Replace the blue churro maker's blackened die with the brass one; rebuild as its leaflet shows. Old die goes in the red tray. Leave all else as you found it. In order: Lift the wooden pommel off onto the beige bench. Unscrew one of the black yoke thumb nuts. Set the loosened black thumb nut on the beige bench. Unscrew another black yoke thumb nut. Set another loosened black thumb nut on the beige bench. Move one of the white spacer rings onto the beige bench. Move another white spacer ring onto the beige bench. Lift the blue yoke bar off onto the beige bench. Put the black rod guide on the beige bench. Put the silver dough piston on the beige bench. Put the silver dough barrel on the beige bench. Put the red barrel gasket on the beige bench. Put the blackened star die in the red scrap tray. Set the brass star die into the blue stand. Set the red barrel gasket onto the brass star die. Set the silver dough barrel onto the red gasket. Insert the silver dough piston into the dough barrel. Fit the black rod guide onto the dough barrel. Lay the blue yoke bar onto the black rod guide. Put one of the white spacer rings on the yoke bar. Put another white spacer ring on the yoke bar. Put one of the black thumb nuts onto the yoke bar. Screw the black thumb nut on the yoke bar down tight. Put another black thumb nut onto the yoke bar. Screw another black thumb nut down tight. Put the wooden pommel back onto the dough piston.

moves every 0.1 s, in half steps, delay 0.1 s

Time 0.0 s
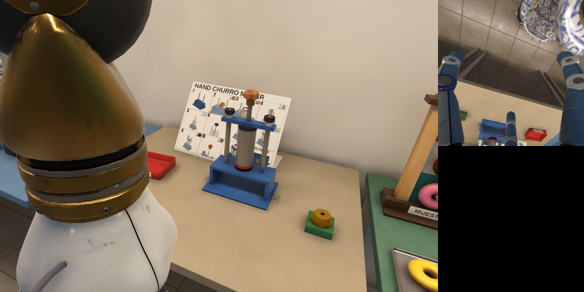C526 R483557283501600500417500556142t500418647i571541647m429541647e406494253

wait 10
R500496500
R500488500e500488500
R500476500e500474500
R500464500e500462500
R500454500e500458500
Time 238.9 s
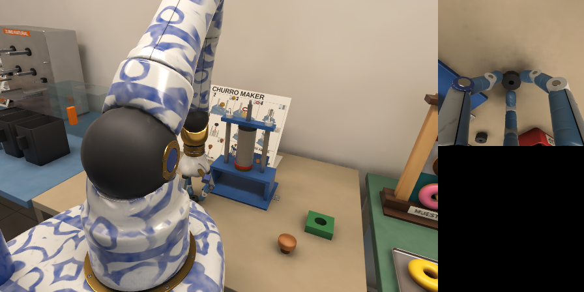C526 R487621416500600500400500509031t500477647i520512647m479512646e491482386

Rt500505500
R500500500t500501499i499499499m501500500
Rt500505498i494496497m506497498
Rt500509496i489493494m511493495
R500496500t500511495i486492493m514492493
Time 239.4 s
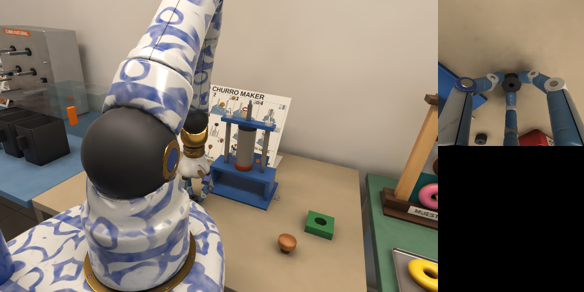C526 R487621415500600500400500509026t500480647i518510647m480512647e491482386

R500476500
R500450500
R502416500500496500500
R502390502500492500500
R507376505500486500500
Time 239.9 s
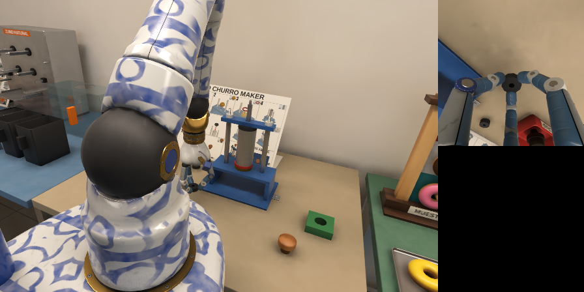C526 R487604416500600501400500506024t500481646i518510646m481512646e493471374

R512372513498480500500
R518370520498476502500
R523374527498470502500
R531378537498464502500i486494493m512491493
R540382547498458500500
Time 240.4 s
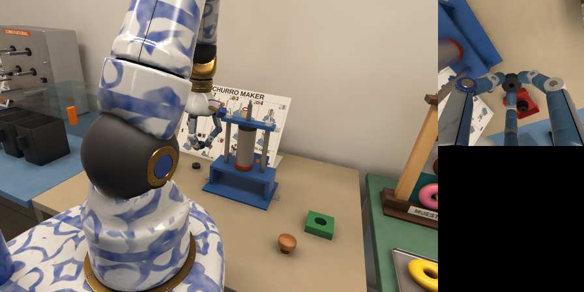C526 R492573420501600501401501485024t500481646i518510646m481512646e493461357

R550390557498450500500
R555400564498444502500
R560422569500440502500
R560450569500440500500
R550484557500444500500
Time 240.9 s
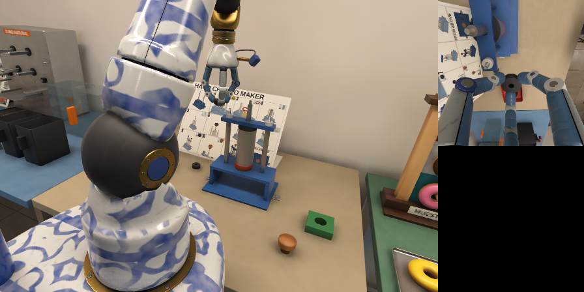C526 R506548436500600500420500440024t500481646i517510646m480511646e498462356

R539514542500452500500i488493494m514493493
R522532525500470500500
R508536510500484500500
R502522502
hold
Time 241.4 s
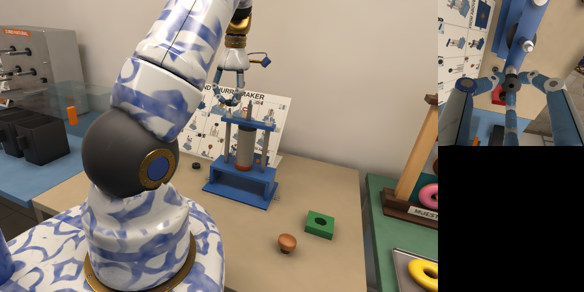C526 R512553444500600499442499419024t500481646i517510646m480511646e506470365

R500500498502500498500
hold
hold
R500500502
R500502502
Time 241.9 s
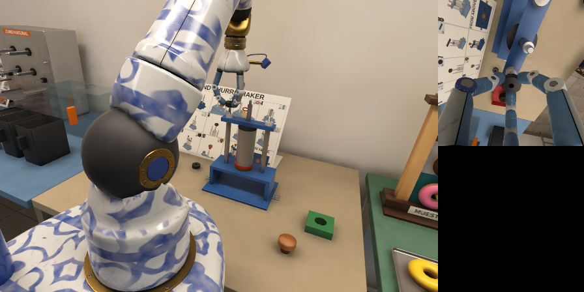C526 R513553444500600501442501419024t500481646i517510646m480511646e506469365

R500504500
R500506498
R500508500
R500508500
R500508500
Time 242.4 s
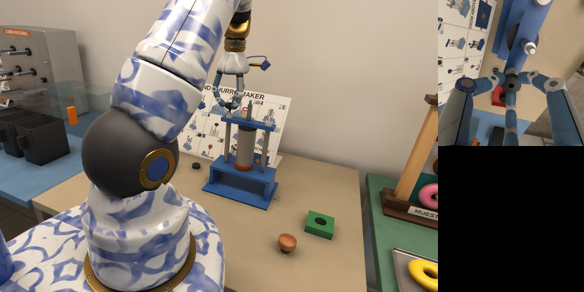C526 R513555444500600501442501419024t500481646i517510646m480511646e506470365

R500508498
R500508500
R500508500
R500508500
hold
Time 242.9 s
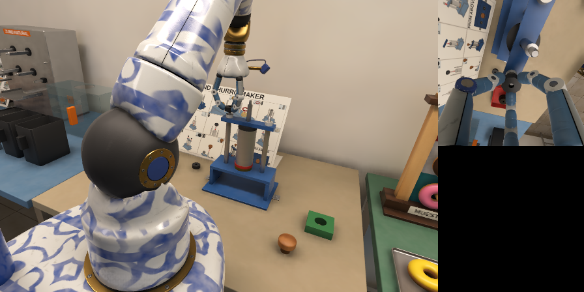C526 R512557444500600501442501419024t500481646i517510646m480511646e506470365

hold
R500500500
hold
R500500500500506500500
R500500500500540500500
R500502498500578500500i487495494
R498502498500604500500
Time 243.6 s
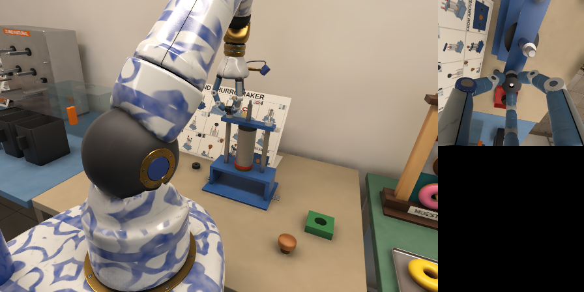C526 R513557444500600501432501426024t500481646i517510646m481512646e506470366

R498502498500616500500
R498502498500620500500
R498502498500620500500
R498502500500620500500
R498502500498620500500
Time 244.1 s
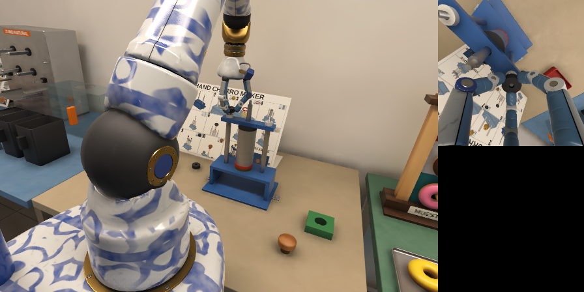C526 R512558443500600500402500522024t500481646i517510646m481512645e499468367

R498502500498620500500
R498502502500620500500
R498502502500620500500
R498502502500620500500
R498502502500622500500
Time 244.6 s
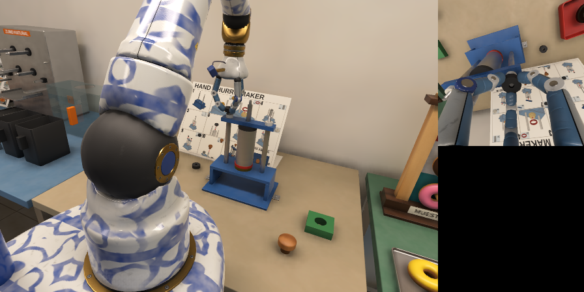C526 R512558443499600500477500597024t500481646i517510646m481512645e493467369

R500502502500622500500
R499502504500620500500i486496494m512491494
R499502504500620500500
R502502502500620500500
R502502502500620500500
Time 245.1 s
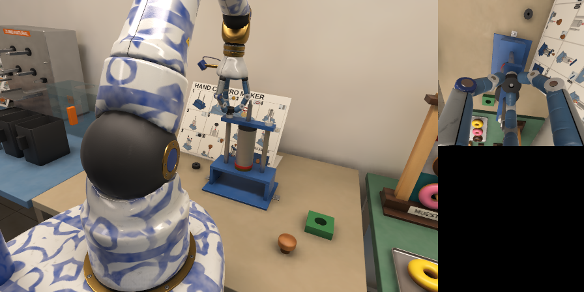C526 R511558444499600501578501563024t500481646i517510646m480511645e488467370

R502502502498620500500
R504502503498622500500
R504502501498622498500
R502502500500620498500
R502502498500620500500
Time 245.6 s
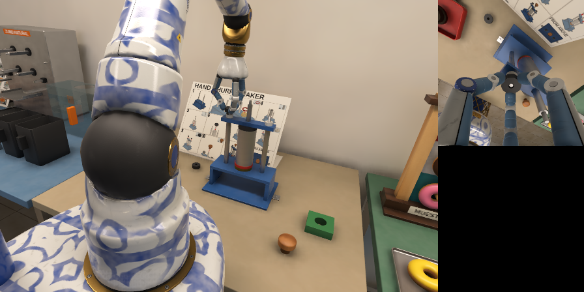C526 R512558444499600501590501457024t500481646i516510646m480511646e482468373

R502502498500618500500t500507497i491496496m511494496
R502502498498610500500t500502499i497499499m504498499
R502502498498588500500t500499500i501500500m499500500
R500502500500518500500t500499500i501501500m499500500
R500502500500444500500t500498500i501502500m498500500
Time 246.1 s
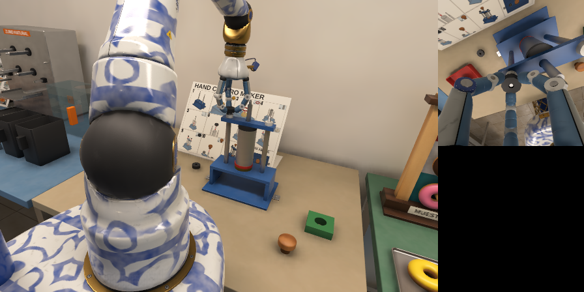C526 R512558444500600501512501401026t500480646i518510646m479512646e477469375

R498500500500400500500t500498500i502502500m498501500
R498500500500384500500t500497500m498502500
R498500500502380500500i502501500
R498498500502380500500i502501500
R498498500502380500500t500498500i502501500m501500500
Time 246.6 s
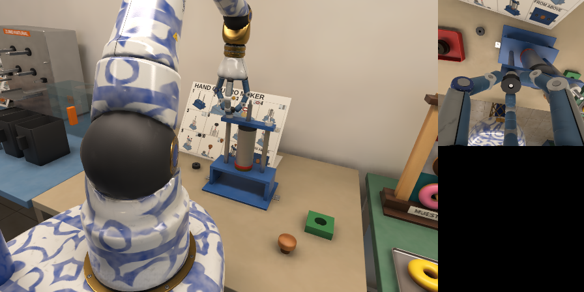C526 R512558444500600501581501442033t500476646i520513646m476513646e481468373

R498500500500380500500t500498500i502501500
R498500498500380500500t500498500
R500500498500380500500i502500500
R500498498500378500500
R500498498500378502500
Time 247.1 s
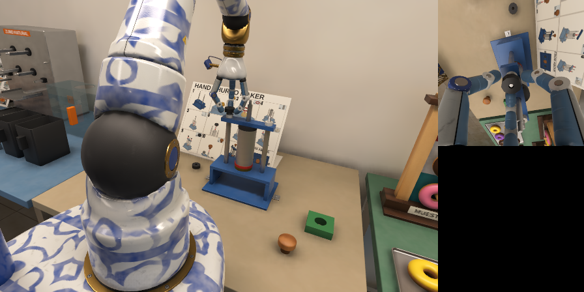C526 R511558444500600501588500548036t500474646i522514646m477513646e487467371

R500500498500380502500
R500500498500382500500
R500500498500380500500
R500500498500380500500
R502500498500380502500
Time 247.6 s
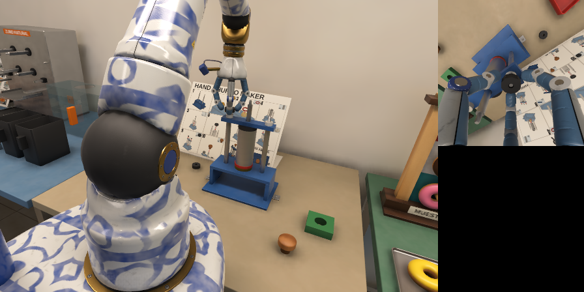C526 R511558443500600500495500600037t500474646i523513646m477513646e492467369

R502500498500380502500
R502500500500380500500
R502500500500378500500
R502498500500380500500
R502498500500380500500
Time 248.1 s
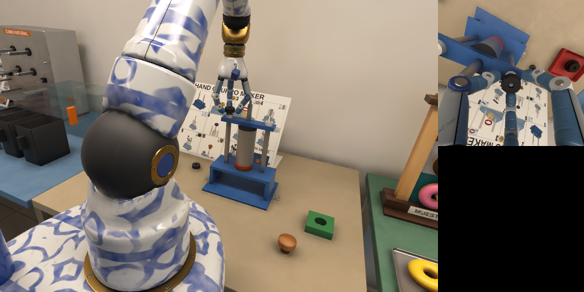C526 R512558443500600500408500539037t500474646i523513646m477513646e498468367

R502500500500380500500
R502500502500380500500t500502500i498499500m501499500
R502500502500390502500t500504500i497498500m503498500
R500500502500406502500t500504500
R500500500500440500500t500504500i497498500m504498500
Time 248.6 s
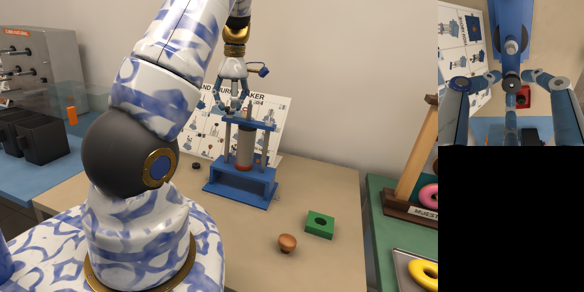C526 R513558444500600500423500436034t500476646i522513646m478512646e505470366

R500500500500482500500t500504500i496498500m499501500
R500500498500534500500t500504500
R500500498500576500500t500499500i496498500
R498500498500604498500i499500500
R498500498500616498500t500504498i495498498m506497498
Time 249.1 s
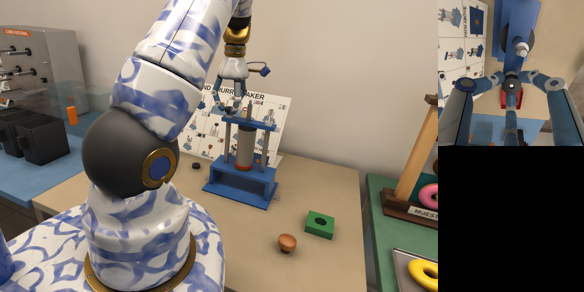C526 R513558443500600500422500437028t500480647i519510647m478513646e505470366

R498498500500620500500t500509497i490495495m511493496
R498498500500620500500t500512495i486493493m514492494
R498498500500620500500t500510496m512492494
R496498499500620500500
R498498500500620500500i486496494m511491495
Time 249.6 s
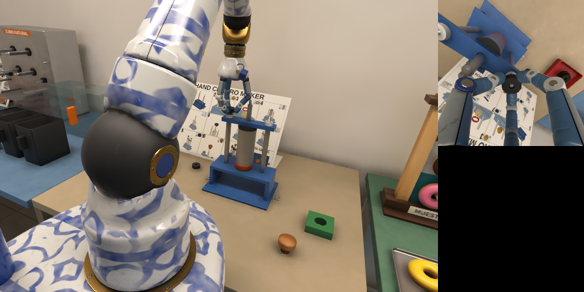C526 R512558443500600500409500541024t500481646i518508646m481513646e498468368

R498498502500620498500
R498498502500620498500
R498498502500620500500
R500498502500622500500
R500498502500622500500
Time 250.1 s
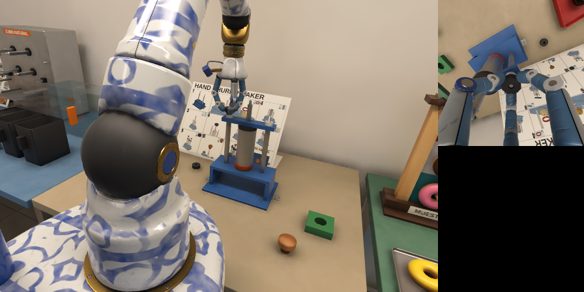C526 R511558443499600500497500600024t500481646i517508646m480512646e492467369

R500498502500620500500
R502498502500620500500
R502498502500620500500
R502498502500620500500i486497494
R502498502500620500500
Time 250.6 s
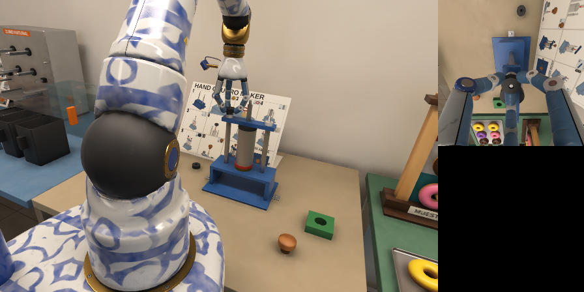C526 R511558444499600501589501546024t500481646i517508646m480512646e486467371

R502498500498620500500
R504500501498622500500
R504500499500622498500
R502498498500620498500
R502498498498618500500t500507497i490498496m510494495
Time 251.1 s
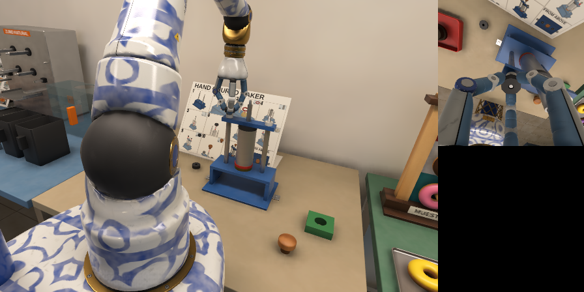C526 R512558444499600501580501440024t500481646i516509646m480511646e481468373

R502498498498610500500t500502499i497499499m503498499
R502500498500596500500t500499500i501500500m499500500
R500500498500558500500t500498500i501501500m499500500
Rt500498500i501501500m498500500
Rt500498500i501502500m498500500
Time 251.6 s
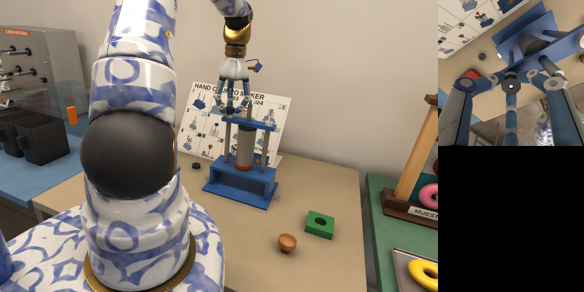C526 R512558444500600501504501400027t500480646i518509646m478513647e476469375

Rt500497500i503503500m497501500
hold
Rm500500499
Rm501499500
R500498500500486500500
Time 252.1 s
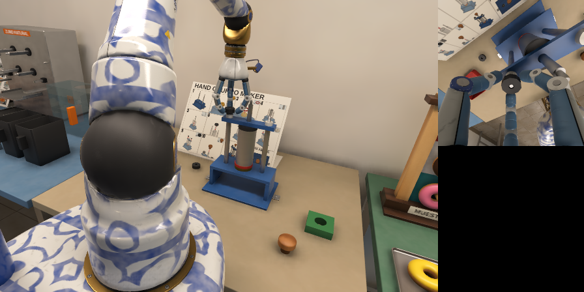C526 R512558444500600501503501400034t500476646i521512646m476513646e476469375

R500498500500448500500i500500499
R500500500500414500500
R498500500502392500500t500498500i501500500
R498500500502384500500i501501501m500501500
R498500500500380500500
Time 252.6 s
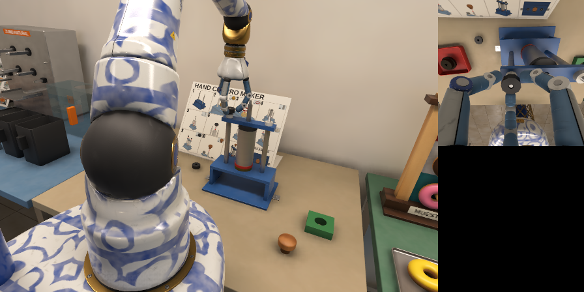C526 R512558444500600501565501424034t500475646i522512646m477513647e479468374

R498498502500380500500i501501501
R498498500502380500500t500499500i501501500
R498500498502380502500
R498500498500380502500
R498500498500380500500
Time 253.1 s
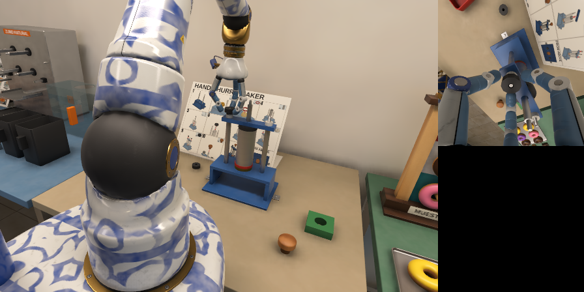C526 R511558444499600501597501525037t500474646i523513646m477514647e485467371

R498500498500380500500
R500498498500380500500
R500500498500380500500
R500500498500380502500
R500500498500380502500
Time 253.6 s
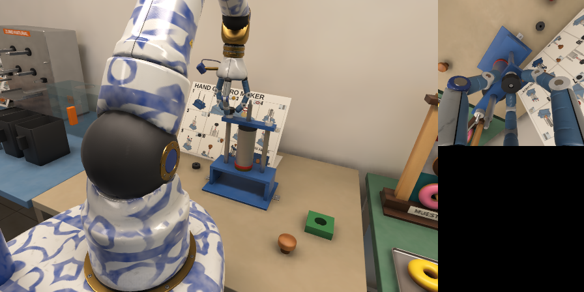C526 R511558443500600500520500598037t500473646i523513646m477514647e490467370

R502500498500378500500
R502500498500378500500
R502500498500380500500
R502500500500380502500
R502500500500380502500
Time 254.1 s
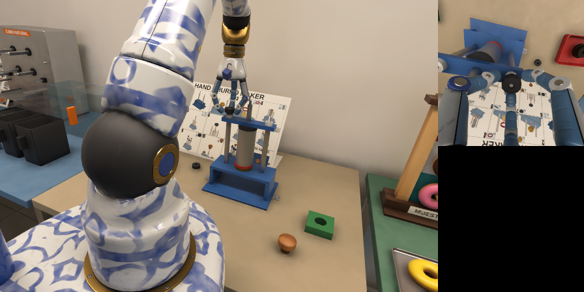C526 R512558443500600500420500560037t500473646i523513646m477514647e496468368

R502498500500380500500
R504500501500380500500
R502500502500380500500
R502500502500384500500t500503500i497498500m504498500
R500500502500392500500t500504500i496498500m504497500
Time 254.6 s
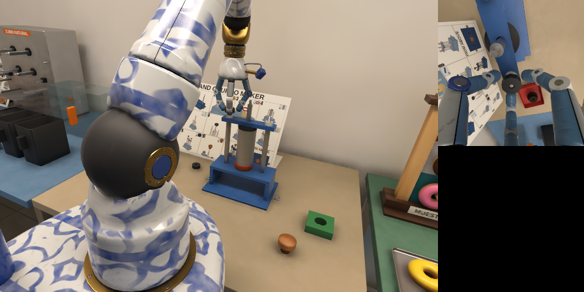C526 R513558444500600500411500454037t500474646i523513646m477514647e502469367

R500500502500414502500i496498500m504497500
R500500500500452502500t500504500i496498500m500500499
R500500498502498500500t500504500i496498500
R500498498502548498500i496498500
R500498498500588500500t500499500i499500500
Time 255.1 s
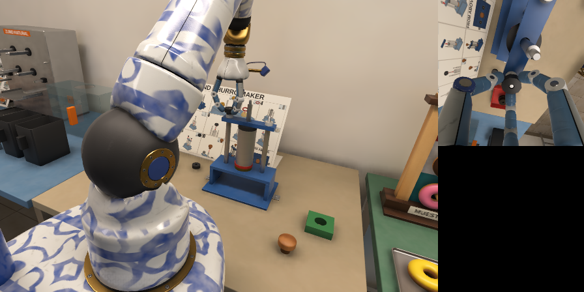C526 R513558444500600501438501422028t500479646i518510647m478512646e506470366

R498500498500610500500t500502499i495498498m506496498
R498500500500618500500t500507497i489495495m511493496
R498500500500620500500t500510496i485493493m514491494
R498500500500620500500i485494493
R498498500500620500500
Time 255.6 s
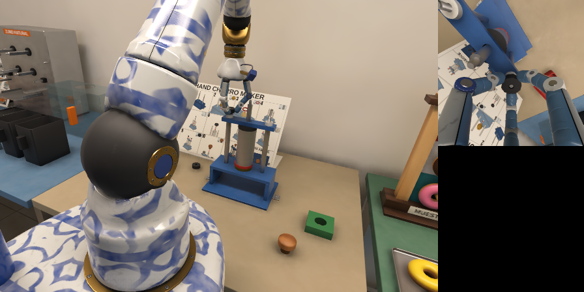C526 R512558443500600500403500524025t500481646i518508646m480512646e499468367

R498498500498620500500
R498498500498620500500
R498498502500620500500
R498498502500622500500
R500498502500620500500
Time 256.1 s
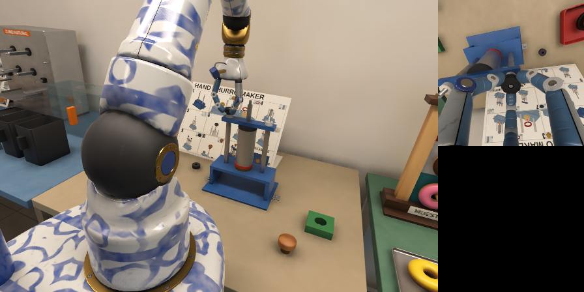C526 R511558443499600500468500595025t500481646i518508646m480512646e494467369

R500498502500620498500
R500498502500620498500
R500498502500622500500
R502498502500622500500
R502498502500620500500
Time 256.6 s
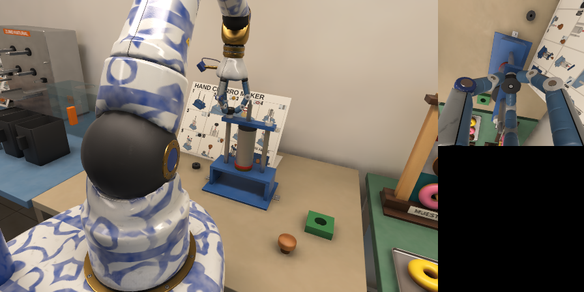C526 R511558444499600500572500569025t500481646i518508646m480512646e488467370

R502498500500620500500
R502498500500620500500
R502498500498620500500
R502498500498620500500
R502498500500620498500
